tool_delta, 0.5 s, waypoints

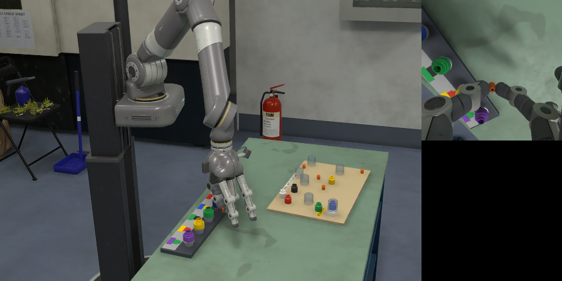R 14 785 1461, 1 100 -1, 56 -2 -83, 6, tips 0 -15 175, 30 97 176, 0 15 177, -30 95 176. Base. Camera 1718, -1 37 93, 100 3 0

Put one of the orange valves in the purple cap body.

R391483504501500500494t500508497i500500500m500488495r500500500 B500500500
